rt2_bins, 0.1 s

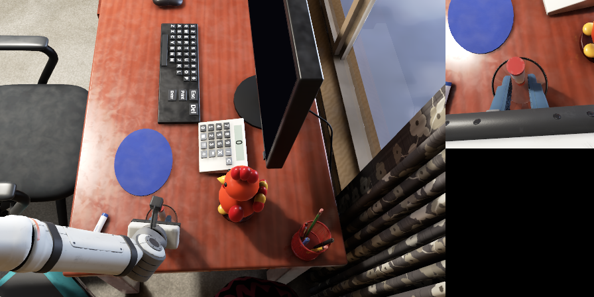R 557 -231 831, 46 35 -82, 61 -79 1, 23. Camera 422 -492 1752, 38 27 -89, 67 -74 6

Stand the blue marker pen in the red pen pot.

0 123 124 140 128 128 128 201
